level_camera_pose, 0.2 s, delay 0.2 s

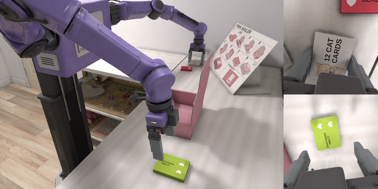R 56 428 455, 13 99 -5, -42 1 -91, 94. L 352 521 1329, -6 99 -13, -90 0 43, 73. Base. Camera 1336, -1 50 87, 100 3 0
R514607364513599495458501409094 L588630582494599487410500543073 B500500500

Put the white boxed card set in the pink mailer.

L588629582494599487410500543069
